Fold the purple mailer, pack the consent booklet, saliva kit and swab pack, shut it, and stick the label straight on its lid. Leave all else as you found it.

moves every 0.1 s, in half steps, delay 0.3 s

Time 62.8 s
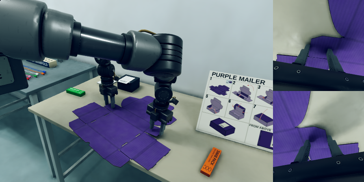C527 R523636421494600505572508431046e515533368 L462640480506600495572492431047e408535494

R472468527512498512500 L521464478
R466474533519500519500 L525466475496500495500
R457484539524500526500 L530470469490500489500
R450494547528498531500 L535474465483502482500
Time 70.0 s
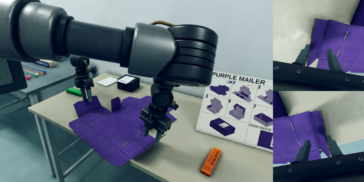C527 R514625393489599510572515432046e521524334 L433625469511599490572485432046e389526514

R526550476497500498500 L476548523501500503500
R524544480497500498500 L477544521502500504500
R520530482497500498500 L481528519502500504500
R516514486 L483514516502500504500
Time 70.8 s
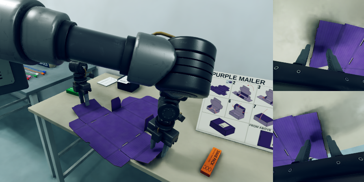C527 R521635387492599507572511432044e520529333 L426635475507599493572489432044e384531515

R482458498502524504512e503474476 L515460495496476500460e499476506
R459422498505548510500 L532426487489452498460e502456508
R424432505509564515500 L559432461487434499460
R398472510511572516500 L578470438486430503500
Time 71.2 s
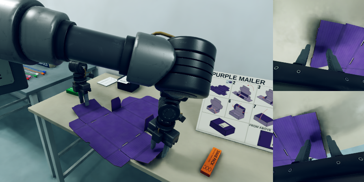C527 R521635386492599507571511431044e520529333 L426635475507599492573490433044e384531515

R384496518513576517500 L595492425487426506470
R382502519515576518500 L600498425487426506500
R380502520515578518500 L597504426488424504500
R379504522515576518500e490544496 L590512426486424503500e563534431
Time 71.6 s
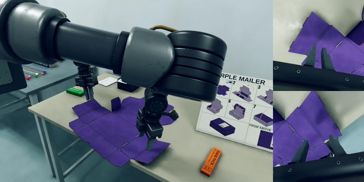C527 R505623388489598519532521408056e520525323 L439624467512599488595485473009e389527513

R377518525515572521500 L584528427485424505500
R380538527518566525500 L583546429484424507500
R387556531520560529500 L585558430486426508500
R401562531521552527500 L579556436486432508500
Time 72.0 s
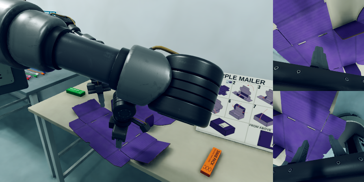C527 R481624392491594534478532408056e517533319 L459625452515598485596489527000e403534500

R435544519515534518500 L549536458492454505500
L517514484497480501500
R498500503503502499500
R500500504
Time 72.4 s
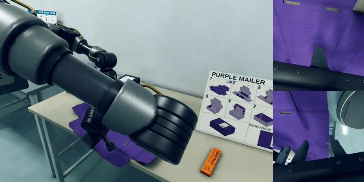C527 R459635398491587549438534429056e510552319 L475636438517597483572500570000e414545481

R499502502500500500500
hold
hold
R500514500502500497500 L499510497
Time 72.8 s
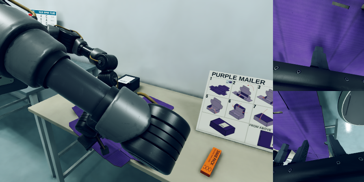C527 R457636399492586551436534432056e507556317 L475637438518597483569500573000e415547478

R501528503505500496500 L499520497
R506530506505500496500 L498524496
R511520509 L498520499
R512510512e503500514 L500516500
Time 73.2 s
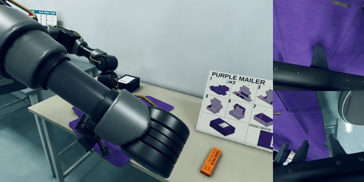C527 R458638398493585551436536432056e507557316 L475638437518597483569500572000e415548478

R512502512 L499516502
R510490511 L499518502
R507478507
R509466508502500497500
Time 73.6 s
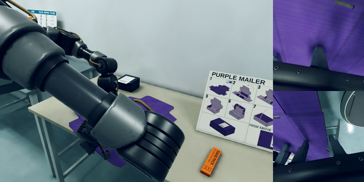C527 R459641400494585553437538433056e505560316 L475640437518597484569500572000e414549477

R513458513506500494500
R519450519511502490500
R526446526513502490500
R535450535513502490500
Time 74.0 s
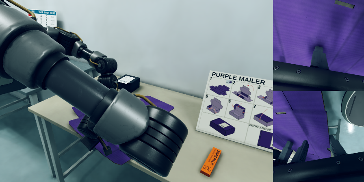C527 R460637401495584553437539433057e507558317 L475640437518597484569499572000e414550477

R539456543511500490500
R543468548510500492500
R544480546509502494500e512486522
R544492546
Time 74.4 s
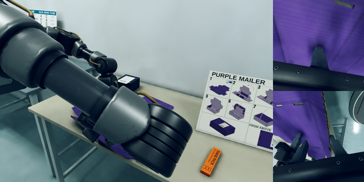C527 R464627405500580560440548436057e508555315 L475640437518597484569499572000e414550477

R544502546
R544514543501500498500
R540522541
R535532535
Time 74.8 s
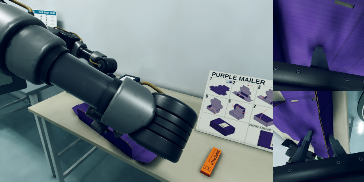C527 R472623413503578563441552438056e511552319 L475640437518597484569499572000e414550477

R530536528
R524534522
R522536518
R522540518
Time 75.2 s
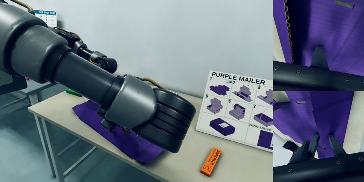C527 R478628420503578563442552438056e512552325 L476640437518597484569499572000e414550477

R520540517
R520540517
R518540516
hold
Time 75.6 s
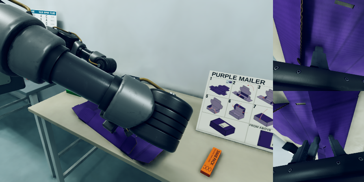C527 R479630421501578563441551438055e511553326 L475640437519597484569498572000e414550476

hold
hold
R513522510
hold
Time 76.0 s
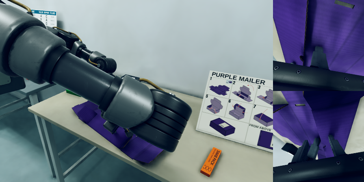C527 R480632422502578562441551437055e511553327 L475640437519597484569498573000e414550477

hold
hold
hold
hold
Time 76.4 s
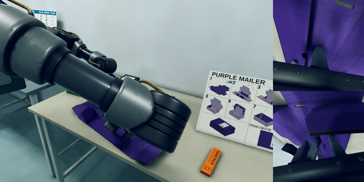C527 R480632422502578562441551437055e511554327 L475640437519597484569498573000e414550477

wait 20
R511518509
R509504505
R503488499
R495474492
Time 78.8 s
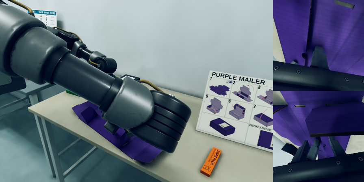C527 R480632422502578562441551438055e511554327 L475640437519597484569498572000e414550477

R487466483e505484484
R480468476500500500500
R473476472495500504500
R471486468490500508500
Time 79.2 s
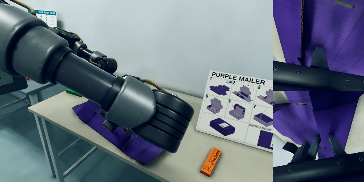C527 R479628421503578563441552438056e511553326 L476640437518597484569499572000e414550477

R469496467487500513500
R465506465482500517500
R467510466482500517500
R480510476485500512500
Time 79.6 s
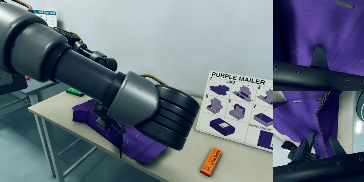C527 R473623415500581559440547436056e513549324 L476640437518597484569499572000e414550477

hold
R500502500
hold
hold
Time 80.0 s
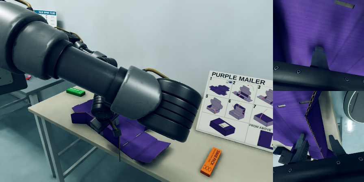C527 R467625409492586551435535432056e514547326 L476640437518597484569499572000e414550477

hold
hold
R503502502
R505504503
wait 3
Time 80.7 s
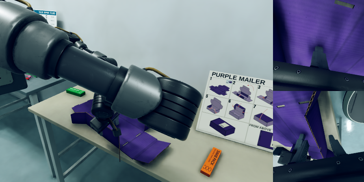C527 R467625409492586550435534432056e514547327 L476640437518597484569499572000e414550477

R496480495500500500460
R491462485500498500460
R488470455494492499460
R488494427486486496500e507472474
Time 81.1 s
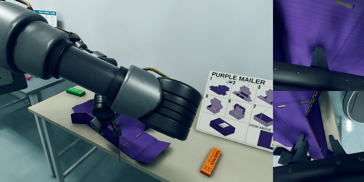C527 R467625409492586550435534432056e514547327 L476640437518597484569499572000e414550477

R501514421485480493460e501476463
R517522431486474492500
R532528447490472489500
R543530456491470488500
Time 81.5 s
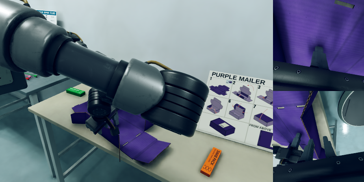C527 R465620398491589545441532426019e516542323 L476640437518597484569499572000e414550477

R547532461493472489500
R553528464493470489500
R562520472497468489500
R572508486500466488500
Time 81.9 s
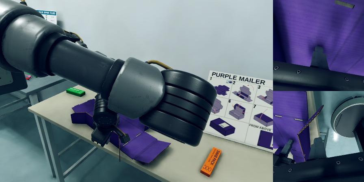C527 R471625387490592537460530414000e515539315 L476640437518597484569499572000e414550477

R576502507503464488500
R570500527504464486500
R561502547503464488500e516490543
R547500564502462489500
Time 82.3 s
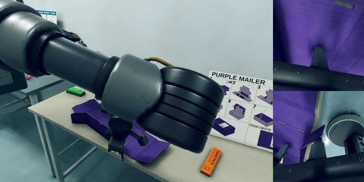C527 R484629383489594534483532407000e514535308 L476640437518597484569499572000e414550477

R528502573498462492500
R508504575498462492500
R488510570500462493500
R473516568501462494500
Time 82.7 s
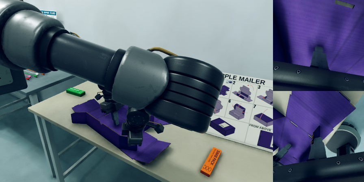C527 R495629393488594533511534407000e516533316 L476640437518597484569499572000e414550477

R464518551499468497500
R466516533497474501500
R469512521496478502500 L499518497
R470510514496478502500
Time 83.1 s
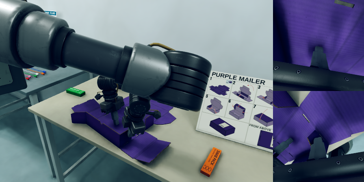C527 R492630406484595528537532413000e519535332 L475640437518597484569499572000e414550477

R470510510498478503500
R474508505498478503500
R474508500498478503500
R475508499499478502500
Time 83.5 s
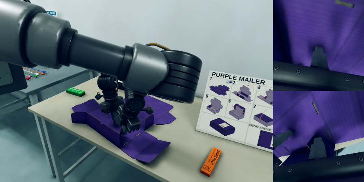C527 R485632410479595523551530420000e518537342 L475640437518597484569499573000e414550477

R474508496500476500500e497502520
R475506494504476498500e499498513
R483506497504484498500
hold
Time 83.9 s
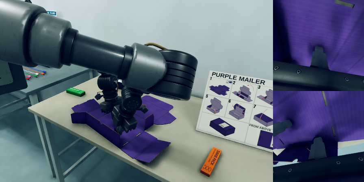C527 R480633410474595518563530428000e518538347 L475640437518597484569499573000e414550477

R502504501
R503504499
R503504499
R506506501
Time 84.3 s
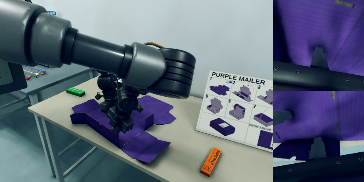C527 R476634409474595517570531435000e518538348 L475640437518597484569499572000e414549477

R527510505504500498500
R549514509506502494500
R564516499511506490500
R563514485515506488500
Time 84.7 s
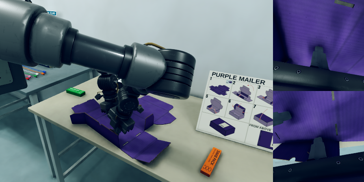C527 R477635409474595517570531435000e518538348 L475640437518597484569499572000e414549477

R562506463515506488500
R559494454512506488526
R557468479502504489500
R560444513492500490500
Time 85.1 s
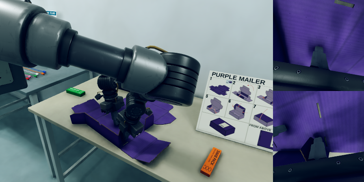C527 R489637408482595526570531435000e518539342 L475640437518597484569499572000e414549477

R562432545485498491500
R560436556482500491500e512444580
R555446567481500493500e504448604
R551456574478498494500
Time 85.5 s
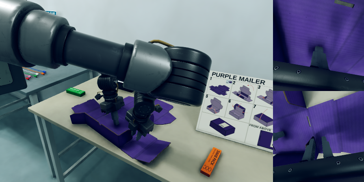C527 R501630405489596526571526434025e519533334 L475640437518597484569499572000e414549477

R549466581477498495500
R546476585476498497500
R542500584476498497500
R536518579476500497500
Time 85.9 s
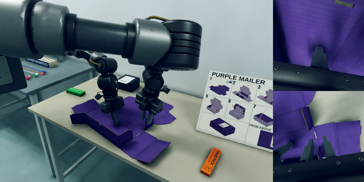C527 R511619419494599512572513432026e520523353 L475640437518597484569499572000e414549477

R524520550484500499500e448508604
R511510523e473500547
hold
hold
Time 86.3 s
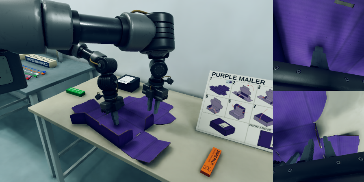C527 R519619435495600496573501431026e511522381 L475640437518597484569499572000e414549477

hold
hold
hold
hold
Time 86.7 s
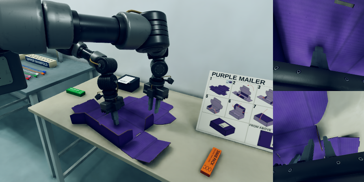C527 R520619436495600495573501432026e508522387 L475640437518597484569499572000e414550477

hold
R501528503500498500496 L500518500507500493500
R499550506 L500518504517498484500
R498558503500498500495 L500516504519498481500
R502546501500500500495 L500516504519498481500e492510505
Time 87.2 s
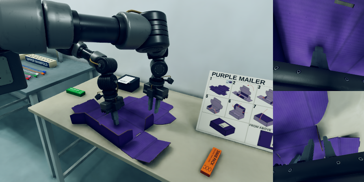C527 R520619436495600495573500432026e508522387 L475640437518597484569499572000e414550477

R500532500 L498516503512498488500
R502516501500500500495
hold
R502502501500500500497
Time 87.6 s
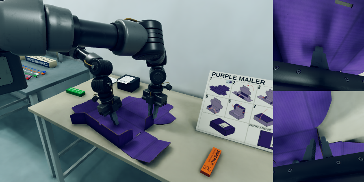C527 R519629436495600495574500432017e505528390 L475640437530595496567482572000e413551479

R502502501
R500500500501500498497
R497492493512500488500
R490484487523500479497
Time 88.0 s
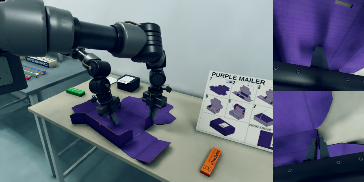C527 R519631436495600495574500432008e505530390 L475640437532595498566479572000e413551479

R485478479528500473500 L498516503502500501500
R481478477529500476500
R477480476529500476505 L500516504
R474482477528498477500
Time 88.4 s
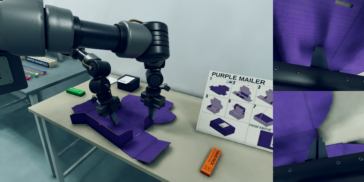C527 R518629435503600503574500432003e510528382 L475640437532595498566479572000e412551479

R472484476525498478500
R469488474522498483500
R469494474513498490500e508506465
R469498474e505498480
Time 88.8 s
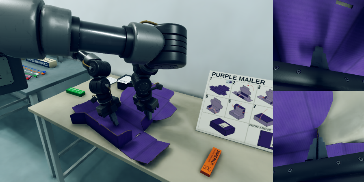C527 R515626431524594524573499432003e517527365 L475640437532595498567479572000e413550479

R469504474e503500488
R469510474e500508488
R468516471e501510487
R470522472e500514488
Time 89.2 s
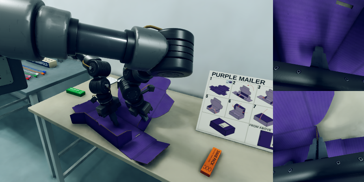C527 R510624425533588534573499431003e519529357 L475640437532595498567479572000e413550479

R472528473e499516490
R474530477
R476536478
R479538480
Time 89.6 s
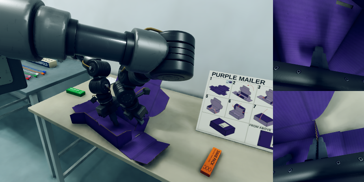C527 R505625420533588534573500431003e519530355 L475640437532595498566479572000e413550479

R483540485498498503500
R487540487
R493530493
hold
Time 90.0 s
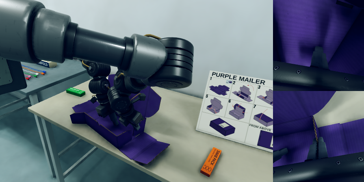C527 R500630415533588534573499432003e518534353 L475640437532595498566479572000e413551479

R499514502
hold
hold
L500502507501504503500
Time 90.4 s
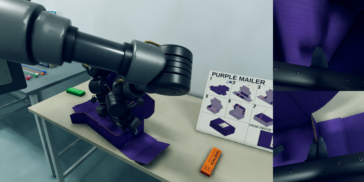C527 R498633414532588534573500432003e517537351 L475640437532595498566479572000e413550479

L496484510502508501500
L473454517504512500500
L449428525506516499500
L435418530507520500500
L430422530507522500500e477442561
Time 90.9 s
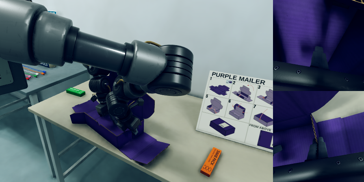C527 R498634414532589534573500432003e517537352 L474638438532595498569479569000e413550480

L428434517507524500500
L423448502507526500500
L418470480508530498500
L413488466509536496500
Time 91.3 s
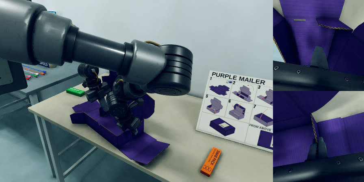C527 R498634414532589534573500432003e518537352 L461622443533595498578474558000e408540492

L412498456509538496500e506498494
L415500455509536496500e524482480
L419510460509536496500e524490480
L427526469508536498500e507520485
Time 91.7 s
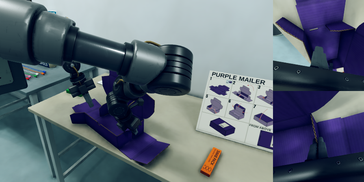C527 R498634414532589534573500432003e517537352 L444616438534594496588469537000e405535498

L448560485504532500500e464568506
L466582505503528502500e425594531
L478562540507530500500
L486526569511534497500
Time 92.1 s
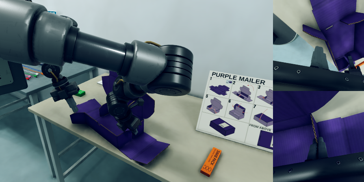C527 R498634414532589534573500432003e517537352 L428619430536593493593465512000e408535495

L503502579514536497500
L522498572513536498500
L543496559511538497500
L560496548510538499500
